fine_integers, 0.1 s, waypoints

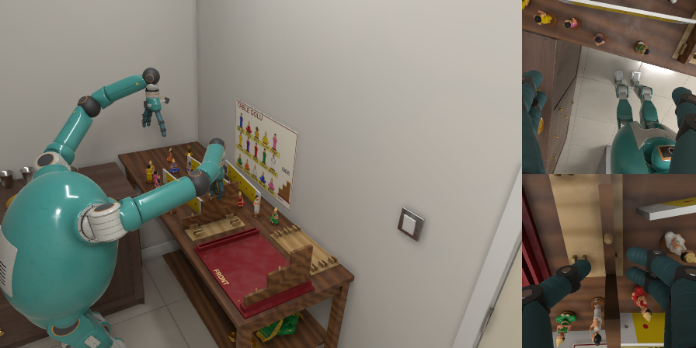R 612 -78 994, 1 0 -100, 22 98 0, 36, tips 0 -27 145, 12 26 146, -12 26 147. L 504 233 1236, 0 0 -100, 0 -100 0, 126, tips 0 75 145, 12 -74 147, -12 -74 147. Base. Camera -378 -1313 1907, 64 62 -45, 72 -69 5
61202,-7764,99402,3449,31168,31,3583,0,-2719,14493,1152,2573,14649,-1151,2577,14660,50447,23336,123637,-31414,-10,-32,12610,0,7514,14544,1152,-7405,14655,-1152,-7405,14655,0,0,0

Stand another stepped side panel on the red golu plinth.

61217,-7763,96559,3457,31163,50,3559,0,-2729,14490,1152,2583,14643,-1152,2587,14654,50420,23340,123624,-31421,-26,-8,12610,0,7514,14544,1152,-7405,14655,-1152,-7405,14655,-1,0,0
